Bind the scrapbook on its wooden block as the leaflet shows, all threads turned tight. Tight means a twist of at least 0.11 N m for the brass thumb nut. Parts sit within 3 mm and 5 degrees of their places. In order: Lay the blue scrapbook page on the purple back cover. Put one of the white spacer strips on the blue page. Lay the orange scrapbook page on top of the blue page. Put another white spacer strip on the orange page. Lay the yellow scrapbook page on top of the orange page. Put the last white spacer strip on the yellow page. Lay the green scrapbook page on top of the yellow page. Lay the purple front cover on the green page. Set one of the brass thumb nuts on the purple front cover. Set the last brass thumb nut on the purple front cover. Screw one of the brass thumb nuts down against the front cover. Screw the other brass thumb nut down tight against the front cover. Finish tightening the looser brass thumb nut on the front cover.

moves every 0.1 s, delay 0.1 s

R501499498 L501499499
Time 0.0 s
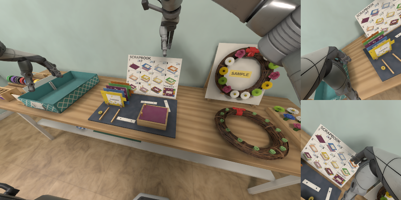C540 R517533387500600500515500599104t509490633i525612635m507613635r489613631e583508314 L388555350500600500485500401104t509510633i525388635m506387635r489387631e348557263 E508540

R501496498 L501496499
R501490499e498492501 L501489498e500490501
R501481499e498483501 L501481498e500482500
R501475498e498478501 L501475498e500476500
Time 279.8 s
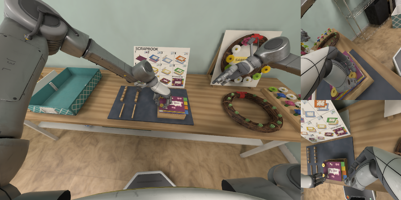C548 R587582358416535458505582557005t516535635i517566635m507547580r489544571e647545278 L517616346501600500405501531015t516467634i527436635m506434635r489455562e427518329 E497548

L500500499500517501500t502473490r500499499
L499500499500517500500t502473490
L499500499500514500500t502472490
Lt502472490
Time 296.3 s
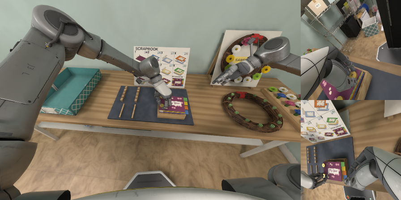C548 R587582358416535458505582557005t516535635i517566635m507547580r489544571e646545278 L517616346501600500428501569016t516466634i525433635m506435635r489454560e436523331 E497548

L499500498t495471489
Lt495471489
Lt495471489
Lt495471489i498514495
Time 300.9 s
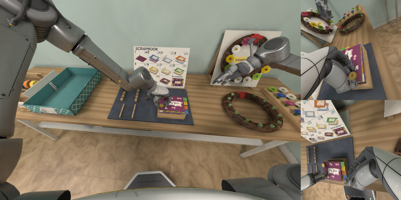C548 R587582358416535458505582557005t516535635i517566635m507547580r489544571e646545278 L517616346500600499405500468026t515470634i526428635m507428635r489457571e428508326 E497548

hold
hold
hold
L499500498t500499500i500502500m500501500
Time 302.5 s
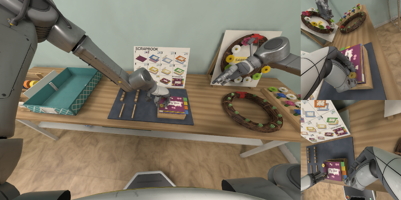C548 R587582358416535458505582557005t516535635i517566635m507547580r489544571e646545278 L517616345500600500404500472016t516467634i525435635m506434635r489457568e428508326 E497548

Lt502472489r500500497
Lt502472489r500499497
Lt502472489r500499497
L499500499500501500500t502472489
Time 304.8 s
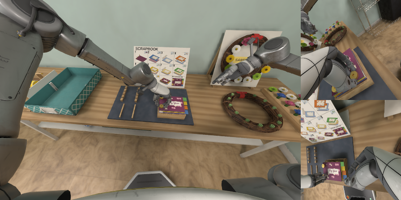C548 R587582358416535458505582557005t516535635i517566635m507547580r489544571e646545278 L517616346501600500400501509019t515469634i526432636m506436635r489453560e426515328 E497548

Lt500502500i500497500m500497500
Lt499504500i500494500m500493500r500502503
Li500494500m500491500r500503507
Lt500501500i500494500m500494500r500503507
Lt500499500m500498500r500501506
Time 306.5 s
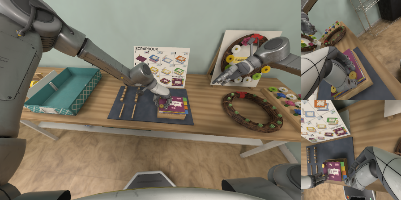C548 R587582358416535458505582557005t516535635i517566635m507547580r489544571e646545278 L517616345501600500400501509022t515469634i526430636m507431635r489456571e425514328 E497548

Li500506500m500506500
Lt500498499i500502499m500501499
Lt501487497i499506498m500505498r500500499
Lt502476493i498511496m500510495r500500497
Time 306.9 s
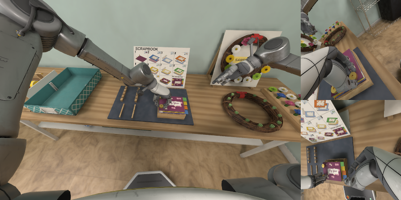C548 R587582358416535458505582557005t516535635i517566635m507547580r489544571e646545278 L517616345501600500400501510020t515470634i526434636m507434636r489456571e425514328 E497548

L498500499500501500500t503470489i497515494m499514493
L499500499500508500500t503471489i497515494m499515493r500500497
L499500499500514501500t503472489i497516494r500500497
L499500499501511501500t503472489r500500497
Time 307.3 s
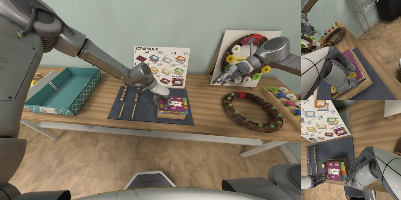C548 R587582358416535458505582557005t516535635i517566635m507547580r489544571e647545278 L517616345501600500401501514016t516467634i525435635m506435635r489456568e425515328 E497548

Lt502472489r500500497
L498500498500501500500t502472489r500499497
Lt502472489r500499497
Lt502472489r500499497
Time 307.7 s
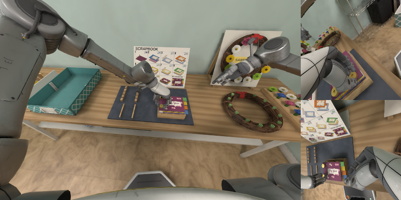C548 R587582358416535458505582557005t516535635i517566635m507547580r489544571e646545278 L517616345500600500403500524016t516467634i525434635m506435635r489456564e426516328 E497548

L499500498500502500500t502472489r500499498
L499500498500508500500t502472489
L498500498500514500500t502472489r500499499
L498500498500512500500t502472489m500513494
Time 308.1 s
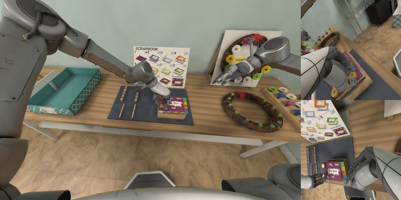C548 R587582358416535458505582557005t516535635i517566635m507547580r489544571e646545278 L517616345501600500404501528016t516467634i525434635m506435635r489454561e427517329 E497548

Lt501472489i498517494
Lt501472489
Lt501472489
L499500497501502501500t501472489
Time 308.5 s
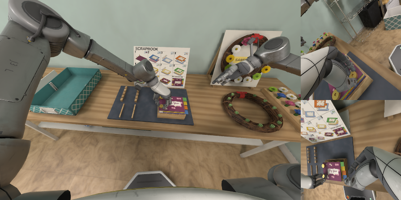C548 R587582358416535458505582557005t516535635i517566635m507547580r489544571e646545278 L517616345501600500407501537016t516466634i526434636m506436635r489454560e427519329 E497548

L499500498501509501500t501472489
L498500498500515500500t501472489
L498500498500512500500t501472489
Lt501472489
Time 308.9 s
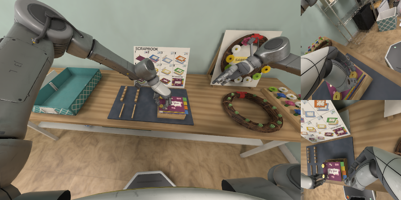C548 R587582358416535458505582557005t516535635i517566635m507547580r489544571e646545278 L517616345501600500413501549015t516466634i526434636m506436635r489454560e429520330 E497548

Lt500472490m500511495
Lt500472490
L499499499500500500500t500472489i497518493
Lt500472489
Lt500472489
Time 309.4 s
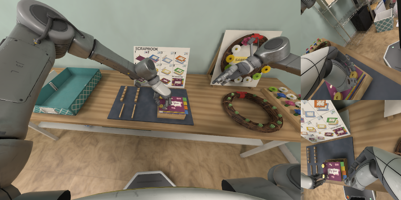C548 R587582358416535458505582557005t516535635i517566635m507547580r489544571e646545278 L517616345501600500413501550015t516466634i527434636m506437635r489454560e430520330 E497548

Lt500473489
L499499499500500500500t500473489
Lt500473489
Lt500473489
Lt500473489m500510495
Lt500474491
Lt500487496i498508497m500505498
Lt500500499i500499500m499500500
Lt500501500m500499500
hold
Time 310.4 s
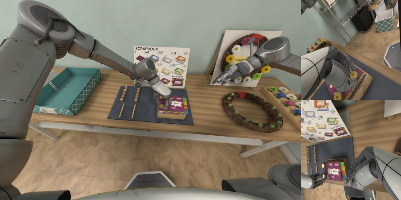C548 R587582358416535458505582557005t516535635i517566635m507547580r489544571e646545278 L517616345501600500413501550017t516468634i528432636m506436635r489454560e430520330 E497548

Li500499500m500499500
Lt500501500i500499500m500499500
Lt499504500i500494500m500494500r500500501
Lt499505500i499494500m500491500r500502505
Lt500503500i498495499r500503507
Lt500499500i498500500m501497500r500503507
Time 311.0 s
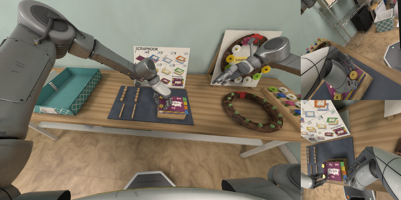C548 R587582358416535458505582557005t516535635i517566635m507547580r489544571e646545278 L517616345501600500413501550029t515473634i527426636m506428635r489455563e430520330 E497548

Lm501501500r500501506
hold
Lm500501500
hold
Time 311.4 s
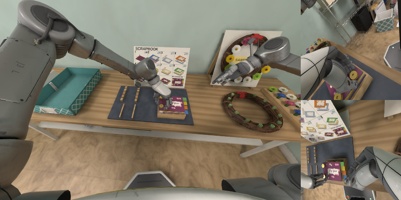C548 R587582358416535458505582557005t516535635i517566635m507547580r489544571e646545278 L517616345501600500413501550027t515471634i525427636m507428635r489457571e430520330 E497548

Lr500500501
hold
Lt500501500m500499500
L499494498t499504500i500496500m500496500
L498485496500501501500t499507500i500493500m500492500
L489475497t499507500
L476467500
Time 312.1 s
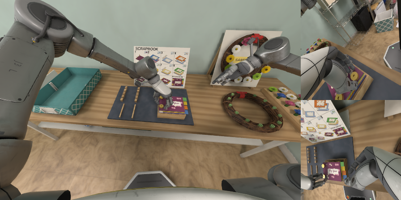C548 R587582358416535458505582557005t516535635i517566635m507547580r489544571e647545278 L517613345500600500414500550035t514475634i525424636m507424635r489457571e430518329 E497548

L461465502
L450467503
L446469504
L447470504500500500500
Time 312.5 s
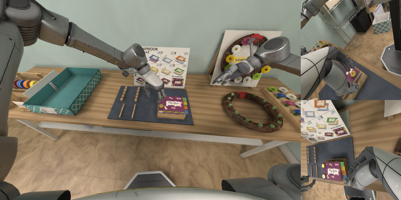C548 R587582358416535458505582557005t516535635i517566635m507547580r489544571e646545278 L502599346500600500414500551043t514479634i526420636m507420635r489457571e417508323 E497548

L456476503
L470484501
L484491501
L494496500
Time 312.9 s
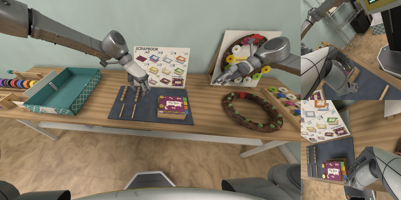C548 R587582358416535458505582557005t516535635i517566635m507547580r489544571e647545278 L484589348501600501414500550043t514479634i526420636m507420635r489457571e403503315 E497548

hold
hold
hold
hold
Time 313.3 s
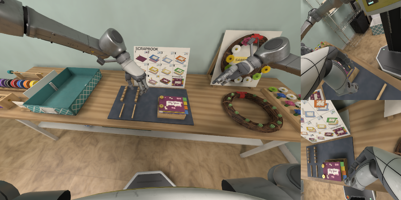C548 R587582358416535458505582557005t516535635i517566635m507547580r489544571e647545278 L483588348500600500414500551043t514479634i526420636m507420635r489457571e402502315 E497548

hold
hold
hold
hold
